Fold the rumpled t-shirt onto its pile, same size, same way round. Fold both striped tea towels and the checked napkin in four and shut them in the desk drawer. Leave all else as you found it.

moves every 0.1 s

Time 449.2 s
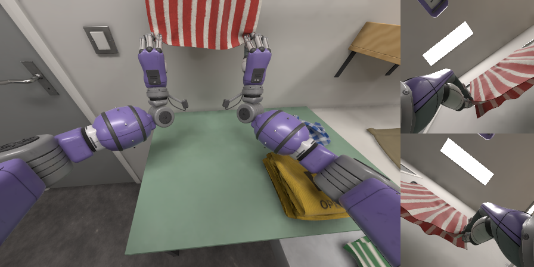C545 R536521368494454589504411454000t514543624i522549625m506549626r488547622e581570277 L468519362492453588496588546000t513456624i521450625m503453625r488453622e414558282 E500545

R504479468488498499500 L500481469487501499500e471492484
R503478471486498499500 L500481471486502499500e475492486
R503477472485498498500 L500479472485502499500e477489487
R503477473485497497500 L500479473485503499500e480486489
R503476475485496498500 L500477475485503499500
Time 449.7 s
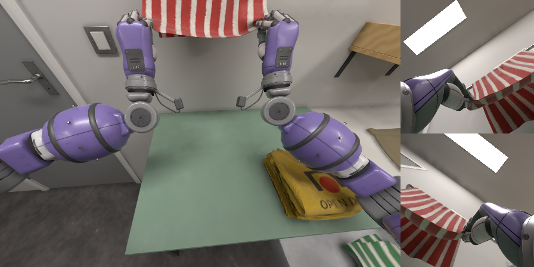C545 R538511353489478597502402478000t514543624i522549625m506549626r488547622e597570265 L468510347495478597499598522000t513456624i521450626m503453625r488453622e401552275 E500545

R502476476484496498500 L500478476484503499500
R502475478483497498500e526463494 L500477478483503500500
R502475480483497498500e525456496 L500476479483503500500
R502474480483497497500 L500473480484504500500
R502473481484496497500 L499472481484504500500
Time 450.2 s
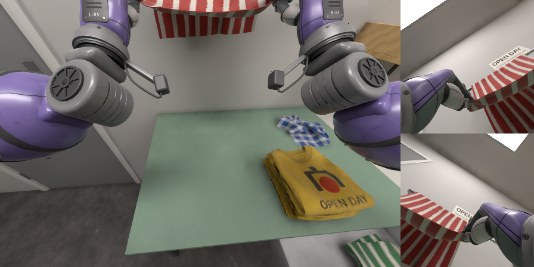C545 R539500342483505598499400505000t514543624i522549625m506549626r488547622e609551262 L468500336500505600499600495000t513455624i522449626m503452626r488453622e395541273 E500545

R502470482485496497500 L499470481484503500500i497522489e497464501
R502468482485496497500 L500468482485503500500e499461501
R501467484485496497500 L499467484485504501500
R500466486485496497500 L499466486485504501500
R500466489486496497500 L498466488486504501500
